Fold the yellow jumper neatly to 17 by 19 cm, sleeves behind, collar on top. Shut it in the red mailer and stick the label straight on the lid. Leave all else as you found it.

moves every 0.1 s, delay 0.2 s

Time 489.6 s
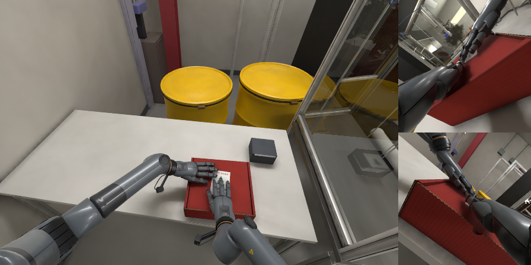C546 R516681321502595532506468594028t558603574i533643597m506653601r478644597e573622217 L493681355529594515405531491029t558397574i533357595m506346600r478356597e414613276 E507546

R500503500
R501504500m500498502
Rm500498503r500501500
R501504500
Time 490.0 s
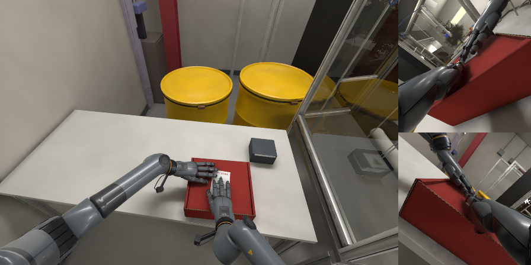C546 R516682322502594533506467594029t558603574i533643596m506654600r478644596e573622217 L493681355529594515405531491029t558397574i533357596m506347601r478356597e414613276 E507546

Rr500499502
R500504500i500499500r500499501 Lm499502502
R500505501i500499501m500497504r500498502 Lm499502502
R501505500i500498502 Lm499502502
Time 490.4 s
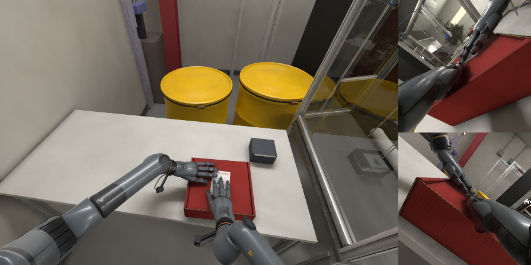C546 R516682322502594534506466594029t558603574i533644595m506654600r478645596e573622217 L493681355529594515405531491029t558397574i533357596m506347601r478356597e414613276 E507546

R501505500i500498502m500496505 Li499504504m499502502
Ri500498503m500497504 Lm499502502
R501505500i500498503 Lm499502502
Rr500498503 Lm499502502
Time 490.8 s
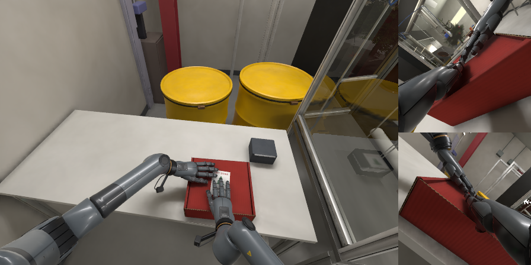C546 R516683322502594534506466594030t558603574i533644595m506655599r478645596e573622217 L493681355529594515405531491028t558397574i533357596m506347601r478356597e414613277 E507546

Rm500496505r500497503 Lm499502502
Ri500497503m500495506 Lm499502502
R501504499r500499501 Lm499502502
R500503498495500500500i500498502m500494506r500497503 Lm499502503
